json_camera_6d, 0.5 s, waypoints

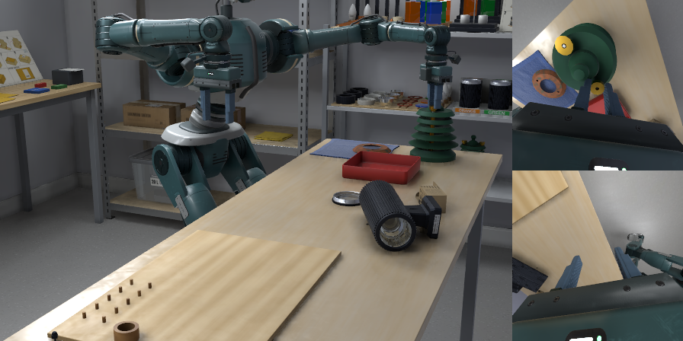R -92 -130 1684, 0 96 26, -81 -15 57, 61. L 552 -206 2161, 2 96 26, 32 24 -92, 24. Base. Camera 1311, -1 -96 -27
{"right": {"position": [-0.092, -0.130, 1.684], "rotation": [-0.587, 0.216, -0.780, -0.809, -0.153, 0.567], "gripper": 0.061}, "left": {"position": [0.552, -0.206, 2.161], "rotation": [0.948, -0.105, 0.302, 0.319, 0.243, -0.916], "gripper": 0.024}, "base": [0.000, 0.000, 0.000]}

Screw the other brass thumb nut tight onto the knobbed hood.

{"right": {"position": [-0.092, -0.130, 1.683], "rotation": [-0.587, 0.216, -0.780, -0.809, -0.153, 0.567], "gripper": 0.061}, "left": {"position": [0.550, -0.201, 2.160], "rotation": [0.667, 0.174, -0.724, -0.744, 0.180, -0.643], "gripper": 0.000}, "base": [0.000, 0.000, 0.000]}
